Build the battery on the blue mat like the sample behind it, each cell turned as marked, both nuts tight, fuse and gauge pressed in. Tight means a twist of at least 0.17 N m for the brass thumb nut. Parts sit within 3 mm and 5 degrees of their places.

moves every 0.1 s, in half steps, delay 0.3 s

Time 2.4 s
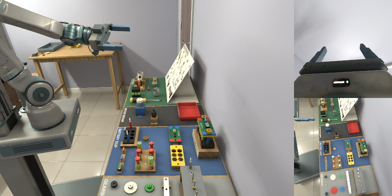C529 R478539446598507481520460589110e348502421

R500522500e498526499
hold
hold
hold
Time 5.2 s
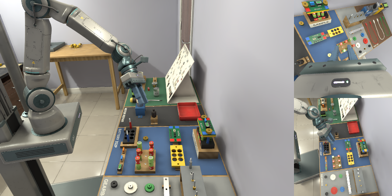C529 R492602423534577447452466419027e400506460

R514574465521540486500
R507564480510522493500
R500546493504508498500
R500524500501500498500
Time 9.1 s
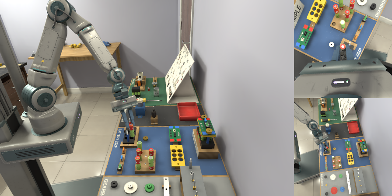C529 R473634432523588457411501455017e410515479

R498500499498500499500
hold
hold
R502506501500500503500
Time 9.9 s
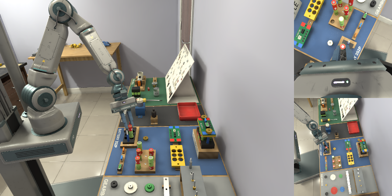C529 R472636433522588457411500455017e411516481

R500522500
R500512500
hold
hold
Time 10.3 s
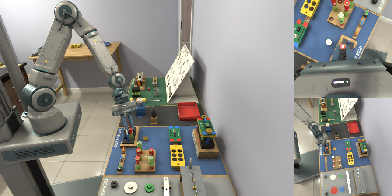C529 R473641433521587456411499455017e414519484

R500502500499500502510
R500502500499500502504
R500498500
R500486500
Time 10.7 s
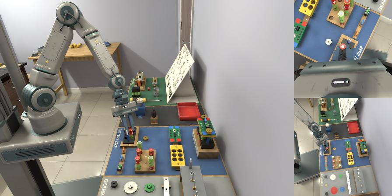C529 R472642433521587456411499455020e416520485

R501474498e481480478
R502462494
R504456488
R514464468501502498500
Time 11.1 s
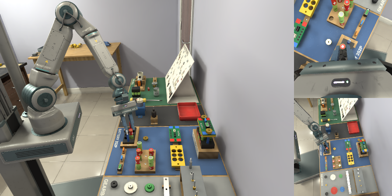C529 R472640434521587456411498455021e415519484

R526480447501500498506
R535492428503500500500
R537498422
R532504429501500498500
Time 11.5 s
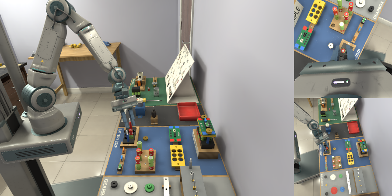C529 R475632428521587456410499455024e410514477

R527512442501500498500
R516518467501500498500
R507520488
R500514500
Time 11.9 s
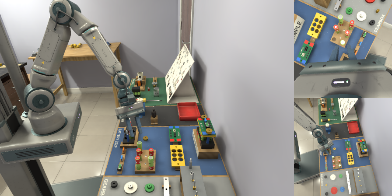C529 R482632413522588457411500455027e418515467

hold
hold
hold
R500508500
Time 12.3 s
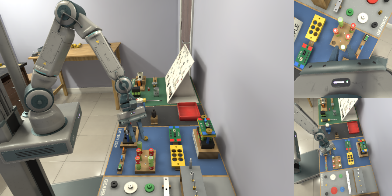C529 R483635410522588457411501455027e423517465

R500516500
R500522500
R500524500
R500518500
R500512500
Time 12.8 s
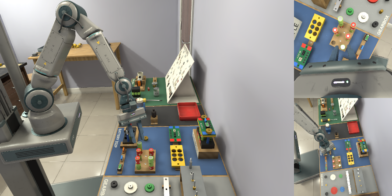C529 R483637410522588457411501455027e424519466

hold
hold
R500500500500500500486
hold
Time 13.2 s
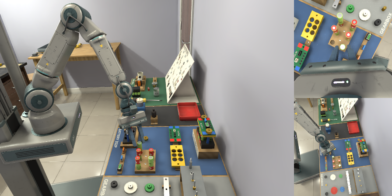C529 R483641410522588457411501455027e428521467

hold
hold
hold
hold
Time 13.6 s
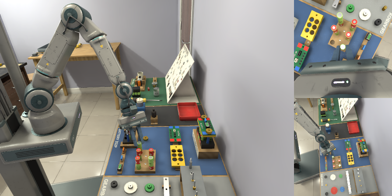C529 R483641410522588457411501455017e428521467

R500486500
R502468501
R500444500
R500424500
R499410502
R498408506
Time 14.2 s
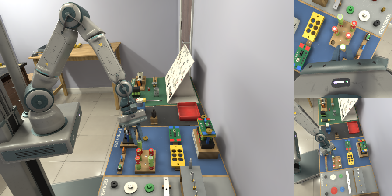C529 R484638410522588457411501455017e425519466

R491426526
R482450549
R474474573e449482501
R469492587e456488504
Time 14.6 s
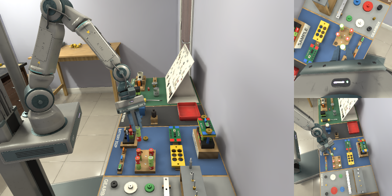C529 R483620411522588458411501455017e411510462

R467504588e466492509
R471514584e477498513
R481538558500500500500e507506528
R488562531
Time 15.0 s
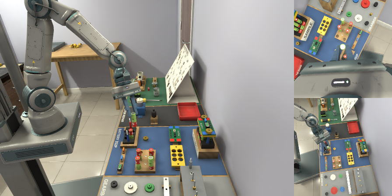C529 R478613425522588458411501455017e399506461

R495580514
R498584506
R500564500
R500540500
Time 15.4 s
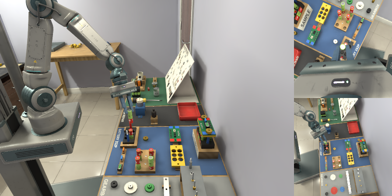C529 R473621438522588457411500455017e399507468

R498518499
hold
hold
hold
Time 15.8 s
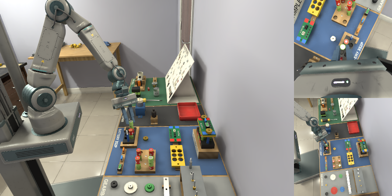C529 R473635439522588457411500455017e410514477

R500506500499500502500
R500512500500500503500
R500516500
R500518500
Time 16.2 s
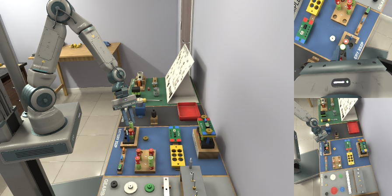C529 R473636439522588458411501455017e410514478

R499520502
R499518502
R500510500
hold
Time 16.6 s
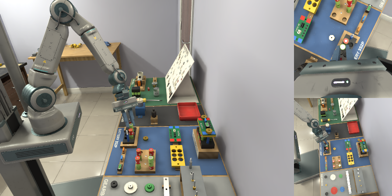C529 R473639439521588458411500455017e413516479

R500500500
hold
R500500500500500500510
R500500500500500500504
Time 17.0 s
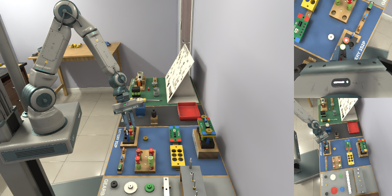C529 R473641439521588458411500455017e415518481

R500498500
R500486500
R501472498
R500460493
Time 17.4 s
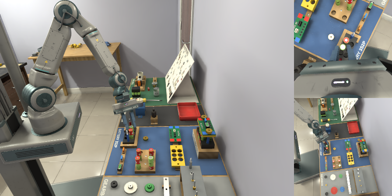C529 R473641439521588458411500455021e415518481

R503454482
R510466457
R518484431500500500506
R523494414
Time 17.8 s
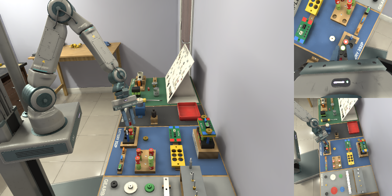C529 R473635438521588458411500455021e411514477

R523498407
R523500404
R525500405501500498500
R520504415
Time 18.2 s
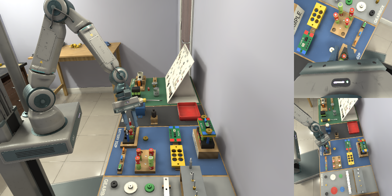C529 R477631423521588458411500455027e412512469

R516510429
R510518457
R502522484
R501514498
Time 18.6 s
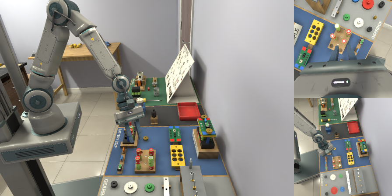C529 R482632403521588458411500455027e419514458

hold
hold
hold
R500508500
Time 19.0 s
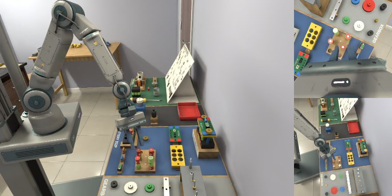C529 R483635399522588458411500455027e424517456

R500516500
R500522500
R500524500
R500520500
R500512500
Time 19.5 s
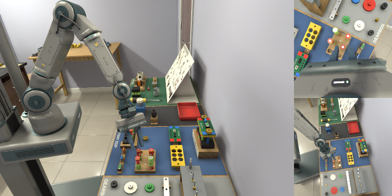C529 R483637399522588458411500455027e426518457

hold
hold
R500500500500500500486
hold
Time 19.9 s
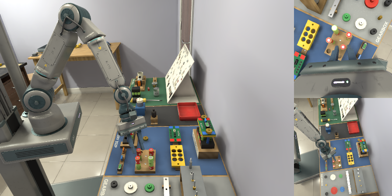C529 R483641400522588458411500455027e429520458

hold
hold
hold
hold
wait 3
